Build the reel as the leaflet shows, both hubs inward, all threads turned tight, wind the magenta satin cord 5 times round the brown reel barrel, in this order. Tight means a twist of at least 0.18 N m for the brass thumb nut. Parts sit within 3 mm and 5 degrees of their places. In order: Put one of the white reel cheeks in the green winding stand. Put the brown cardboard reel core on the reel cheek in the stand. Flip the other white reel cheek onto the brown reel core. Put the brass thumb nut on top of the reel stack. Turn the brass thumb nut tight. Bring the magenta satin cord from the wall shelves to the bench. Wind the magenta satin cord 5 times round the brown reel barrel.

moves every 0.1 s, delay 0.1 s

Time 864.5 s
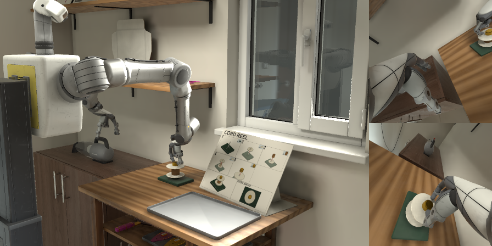C511 R488645751500600503443498582020t515525622i517576624m507547580r489543572e491534671 L403614771500600500439500421104t509511633i526388635m507387635r489457571e313525778

R500503493499481501500i501495500e495527501
R499502496499489500500i501495500e495520502
R498501498499494500500t500503499i500497499r500500499e495516502
R499501497499508501500t501506499i501495498m500500498r500500498e507509490
R500501496500532501500t500509498i501493497m500500496r500500497
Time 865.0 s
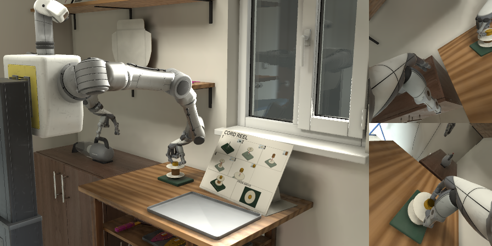C511 R488646750499600501424499565017t516527622i517573624m507547580r489543571e491540670 L403614771500600500439500421104t509511633i526388635m507387635r489457571e313525778

R501500497501549501500t500507498i501493497r500500497
R500499497500555501500t500507499i501492498m500500497r500500497
R500499497499556501500t500507499i501492498m500500497r500500497e521534460
R500498497499556500500t500507499m500500497r500500497
R500498498500556500500t500506498m500500497r500501497e498539487
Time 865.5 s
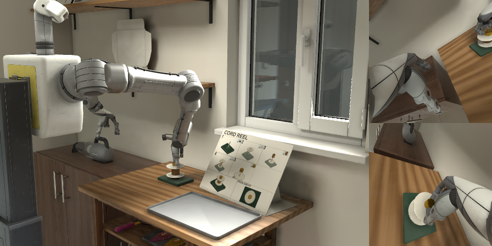C511 R488647749498600500494499600012t517531622i518572623m507547575r489544567e503544654 L403613770500600500439500421104t509511633i526388635m507387635r489457571e313525778

R500499498500556500500t500506498m500500497r500501497
R500499498500556499500t500506498m500500497r500501497e480526519
R501498498499556499500t500507498m500500497r500501497
R501498498499556500500e468520533
R500498498498557500500t500509498m500501498r500501499
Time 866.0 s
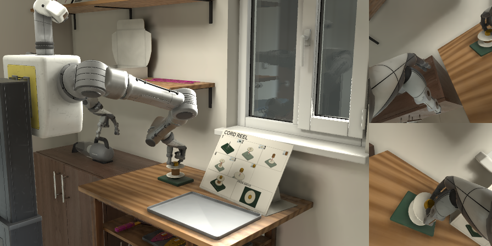C511 R488646749498600502583501556013t516529622i518570623m507548570r489545562e497560656 L403614771500600500439500421104t509511633i526388635m507387635r489457571e313525778

R500498498498556499500e456517539
R501498498498556499500e451510541
R501498498498546500500
R500498497498525500500
R500498497499508499500
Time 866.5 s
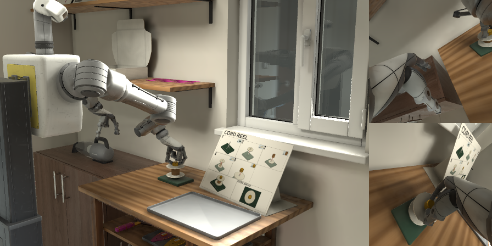C511 R488647749497600502591503459014t516529622i518569623m507549568r489546561e474567674 L403614771500600500439500421104t509511633i526388635m507387635r489457571e313525778

hold
hold
R501498498500501500500t500505499i500497499
Rt500501500i500499500
R501499498500496500500t500499500i500501500
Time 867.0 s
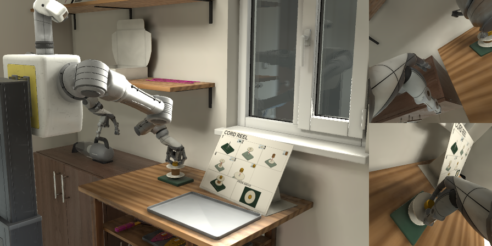C511 R488646749498600501590502456014t516529622i518570623m507549568r489546561e474568675 L403613771500600500439500421104t509511633i526388635m507387635r489457571e313525778

R501499497500488500500
R501499498500472499500t500499500i500501500e523493485
R500499498501457499500i500501500
R500499497501450500500t500498500i500503500e539484470
R500499496501448500500t500498500
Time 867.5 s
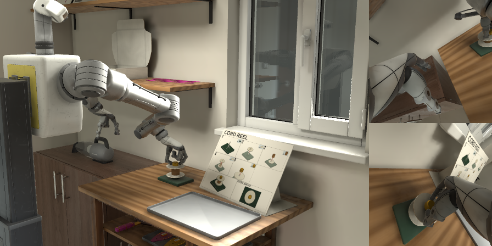C511 R488646750499600501600501494017t516526623i518571623m507549568r489546561e484565668 L403614771500600500439500421104t509511633i526388635m507387635r489457571e313525778

R500499497501448500500e533482468
R499499498501448501500m500500501
R499499499501448501500t500501499i499501500m500499506r500498505e523483475
R500499498502447501500m500498508r500499506
R500498497502448501500t500501500m500499508r500499506e513478489
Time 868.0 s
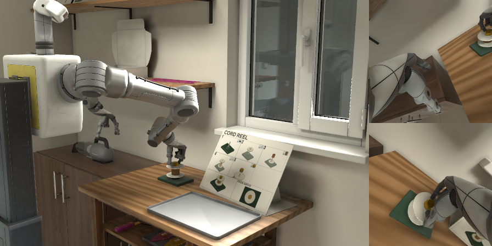C511 R488647749500600500554500584020t516525622i517574623m507548572r489544563e502553651 L403613771500600500439500421104t509511633i526388635m507387635r489457571e313525778

R500499497501448501500i500501500m500500506r500499506
R500499499501448501500
R500498500502448501500
R501496500502448501500m500500501e474484540
R501495500501451501500t500502500i500499501r500500501e473509531
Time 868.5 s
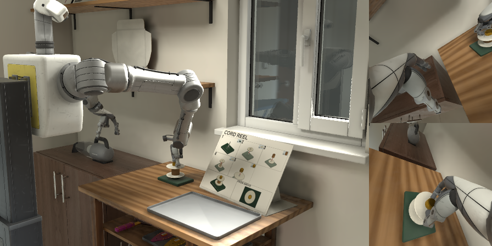C511 R488647749500600501469499595019t516526622i517576623m507547579r489543571e500540658 L403613770500600500439500421104t509511633i526388635m507387635r489457571e313525778

R500497497499465500500t501505500i500496501e481523520
R500500495499481500500t501505500i501495500
R500500496500491501500t501505500i501495500
R500499497500500501500t500502499i501496498r500500499
R499500498499522501500t500504498i501493497m500500497r500500497
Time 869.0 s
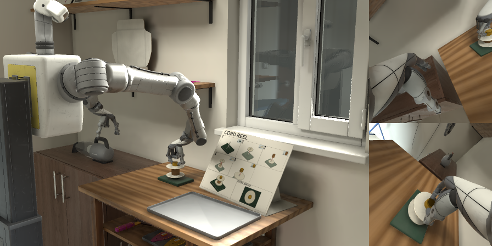C511 R489646749499600502424498565013t516531623i517574625m507547580r489543571e493544667 L403613771500600500439500421104t509511633i526388635m507387635r489457571e313525778

R499500498499543501500t500507498i501490496
R500499497500553501500t500507498m500500496r500500497
R500498497500556500500t500508498m500500497r500500497
R500498498499556500500t500508498i501492498m500500497r500500497
R500498498499556500500t500508498m500500497r500500497e501527490
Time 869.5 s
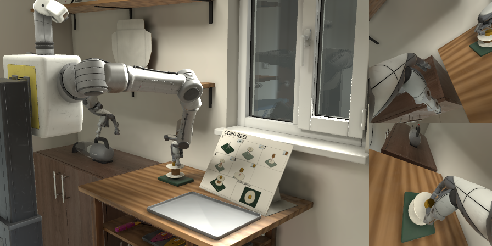C511 R488647749498600501486499599012t517531622i518572623m507547575r489543567e502542655 L403613770500600500439500421104t509511633i526388635m507387635r489457571e313525778

R500498498500556500500t500508498m500500497r500501497e492525504
R500499499500556500500
R501499499499557500500t500508497m500500497r500501497e476520527
R501498498499556500500
R500498498498556499500e465519535
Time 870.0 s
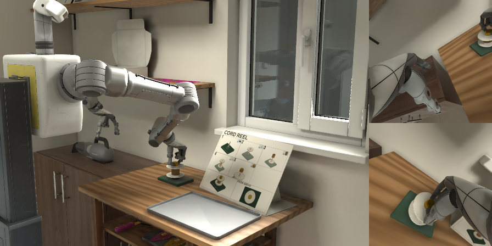C511 R488647749497600502578501562012t516530622i518570623m507547571r489545563e498554658 L403613770500600500439500421104t509511633i526388635m507387635r489457571e313525778

R501498498498557499500t501510498m500501498r500501499
R501498499498556499500e454518537
R501498498498552500500
R500498498498534500500
hold
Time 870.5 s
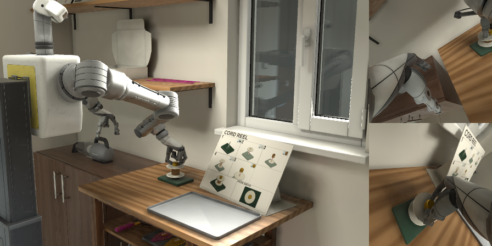C511 R488647749498600502594503467014t516529623i518569623m507548568r489546561e478563674 L403613770500600500439500421104t509511633i526388635m507387635r489457571e313525778

hold
hold
R500499498500500500500
hold
Rt502511496i501495498m500501500r500501499
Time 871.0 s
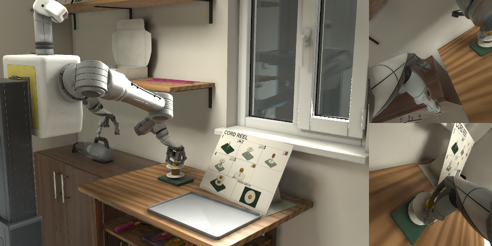C511 R488647749498600501590502457013t516530623i518570623m507548568r489546561e475564676 L403613771500600500439500421104t509511633i526388635m507387635r489457571e313525778

hold
R500499498
Rt501509497i501494498
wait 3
R501498498500502500500t500504499i500497499
R502498498t500499500i500500501
R502498498500497500500i500501500
R501498498500488499500
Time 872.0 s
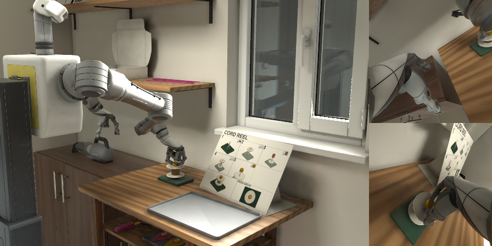C511 R488647749498600501591502458016t516528622i518571624m507549568r489547560e475564676 L403614771500600500439500421104t509511633i526388635m507387635r489457571e313525778

R501499498501471499500t500500499i500502500
R501499498501456500500i500502500e535487475
R500499496501450500500t500498500i500503500
R500499496501448500500e535482471
R499500497501448501500e532482470
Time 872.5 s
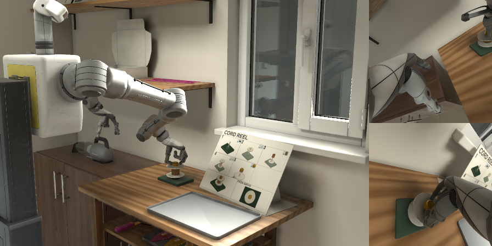C511 R488647749500600501597500522020t516526622i518574623m507549568r489547560e488560667 L403613770500600500439500421104t509511633i526388635m507387635r489457571e313525778

R499499499501448501500
R499499499502447501500m500499505r500498505e523485474
R499499498502447501500m500498508r500497507
R499499497502447501500i499501500m500498508r500498508
R500498497502447501500m500500506r500499506
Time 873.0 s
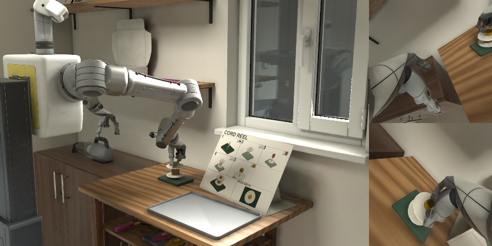C511 R488647749500600500536500593019t516526622i518575623m507547574r489544566e502550653 L403613771500600500439500421104t509511633i526388635m507387635r489457571e313525778

R501498498501448501500m500500504r500500504
R500498499501448501500e484476531
R500497500502449500500r500500501
R499497499501451500500t500502500i500498500m500500501e476514529
R499497498500464501500t501505500i501495500e480523519
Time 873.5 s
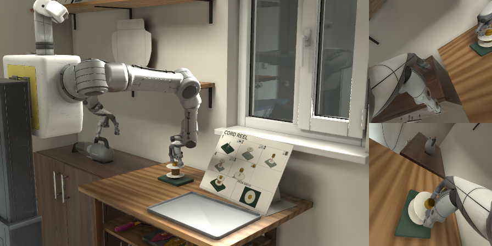C511 R488647749500600503444498583020t516526622i517576624m507547579r489544571e499540661 L403614771500600500439500421104t509511633i526388635m507387635r489457571e313525778

R500499496499481501500
R500500496499491501500t501505500i500498500
R500499497499500500500t500501500i500497499
R499500498500521500500t500504499i501493498m500500497r500500498
R499500498500543501500t500506497i502490496r500500497
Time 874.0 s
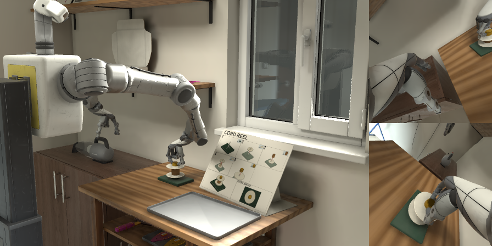C511 R488647749499600501427498569014t516531622i517574624m507547580r489544571e493546666 L403614771500600500439500421104t509511633i526388635m507387635r489457571e313525778

R500499497500554501500t500507498m500500496r500500497
R500498497499556501500t500509498i501491498m500500497r500500497
R500498498499556500500t500508498i501491498m500500497r500500497
R500498498500556500500t500508498m500500497r500500497e500516496
R500498498500556500500t500508498m500500497r500501497
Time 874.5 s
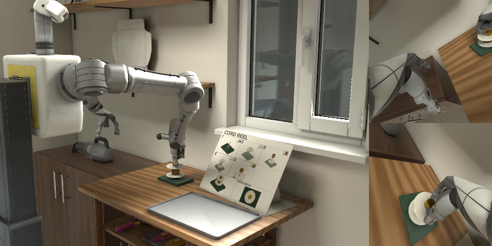C511 R488647749498600501528500596012t517531622i518571624m507547574r489544565e502545654 L403613770500600500439500421104t509511633i526388635m507387635r489457571e312525778

R500499499499556500500e483516520
R500498499499556499500t501509497m500500497r500501497
R500498498499555499500e472517530
R500499498498556500500t501509497i501494497m500501497r500501498
R501498499498556500500e461519535
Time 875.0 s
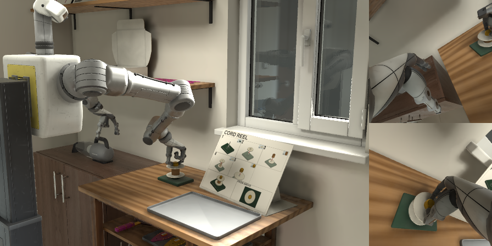C511 R488647749497600502597502525013t516529622i518570623m507547569r489545561e491554666 L403614771500600500439500421104t509511633i526388635m507387635r489457571e313525778

R501498498498556499500
R501498498498553499500
R500498498498533500500e466511523
hold
R501497498499502499500t502511497i501495499m500501499r500501499
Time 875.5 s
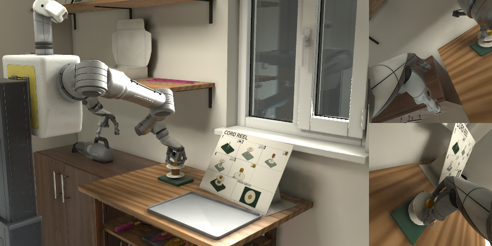C511 R488647749498600502590503457013t516529622i518570623m507548568r489546561e476561677 L403614771500600500439500421104t509511633i526388635m507387635r489457571e313525778

hold
R501498498
R500499498500500500500
hold
hold
hold
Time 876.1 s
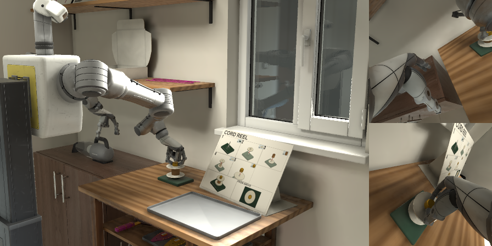C511 R488647749498600501590502457013t516530622i518570623m507549567r489547560e475561678 L403613771500600500439500421104t509511633i526388635m507387635r489457571e313525778

R501498498500502500500t501508498i500495498
Rt501503499i500498499
R502498498500496500500t500499500i501500500
R502498498500487500500i500501500
R501498498501472500500i500501500
R500498498501457500500t500501500i500502500e533485478
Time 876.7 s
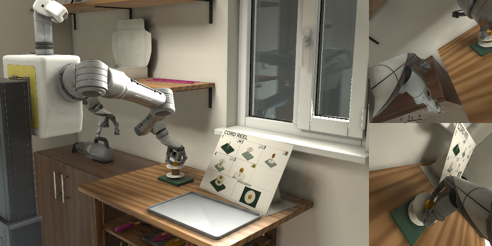C511 R488647749499600501593502464017t516527622i519571623m507549567r489547560e477560677 L403614771500600500439500421104t509511633i526388635m507387635r489457571e313525778

R500499497501449499500t500499500i500503500
R500499497501448500500t500498499e533482472
R500499497501448501500t500498499
R499499498502447501500e527484473
R499499498502447501500t500500501i499501500m500499505r500498505
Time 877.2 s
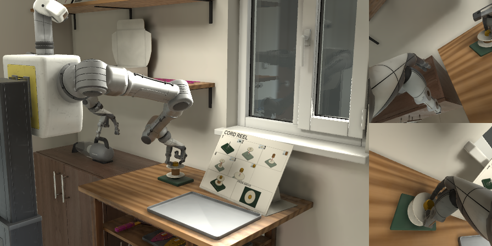C511 R489647749500600500587500549020t516525622i518574623m507549567r489547560e494551663 L403613770500600500439500421104t509511633i526388635m507387635r489457571e313525778

R499499498501448501500m500498508
R500499498502448501500t500501500i499501500m500498508r500499507e512490485
R500498498502448501500m500500506r500499506
R500498498501447501500m500500505r500499505
R500498498501447501500r500499503
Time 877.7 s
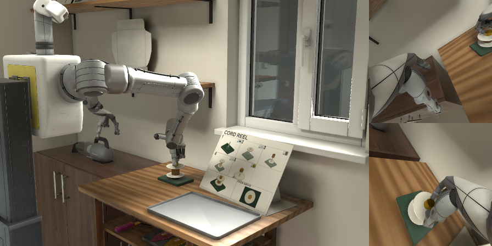C511 R488647749500600501498499600019t516526622i517575623m507547577r489544569e502542656 L403613770500600500439500421104t509511633i526388635m507387635r489457571e313525778

R499498499502448501500e482504525
R499497499502451501500t500501500i500499500r500500501e479521523
R499498497500465500500t501505500i501495500e483527516
R500499496499481500500
R500499497499492501500t501504500i500500501
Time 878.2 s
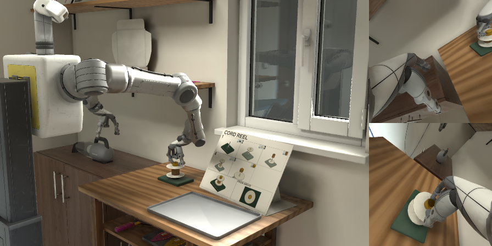C511 R488647749499600502429498570017t516527622i517574624m507547580r489543571e495546663 L403614771500600500439500421104t509511633i526388635m507387635r489457571e313525778

R499499497500500501500t500501500i500498499
R500500498500521501500t500503499i501494498m500500499r500500498
R500499498499543501500t500506498i501490496m500500496r500500497
R500498498499553500500t500507498r500500497
R500498498500556500500t500508498i501491497m500500497r500500497
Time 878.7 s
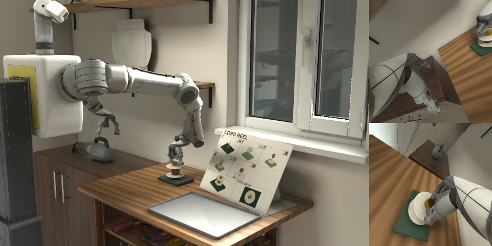C511 R488647749498600501448498585012t517531622i518572623m507547578r489544569e499544660 L403614771500600500439500421104t509511633i526388635m507387635r489457571e313525778

R500498498500556500500t500507498m500500497r500500497
R500498498500556500500t500508498m500500497r500500497
R500498499500556500500t500508498m500500497r500500497e490507512
R500498499499555500500t500508498m500500497r500501497
R501498498499556499500e476511529
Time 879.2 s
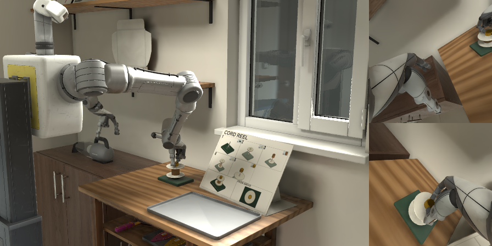C511 R488647749497600502547500588012t516531622i518571623m507547573r489544565e500543658 L403613771500600500439500421104t509511633i526388635m507387635r489457571e313525778

R500498498498556499500t501509498i501493498m500500497r500501498
R500498499498556499500e466517533
R501498499498556500500t501509497i501494498m500501498r500501498
R501498499498556500500e457522533
R501498499498552500500
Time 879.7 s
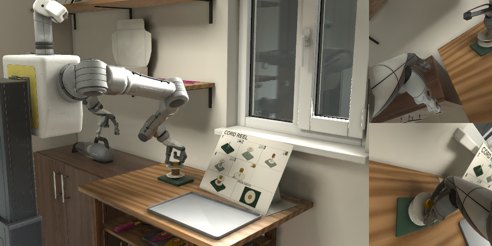C511 R488647749497600502600503505013t516529622i518569623m507547569r489545561e486551672 L403614771500600500439500421104t509511633i526388635m507387635r489457571e313525778

R500498498498533499500
R500498498498513499500
hold
hold
R501498498500501500500t501508498i500496499r500501500
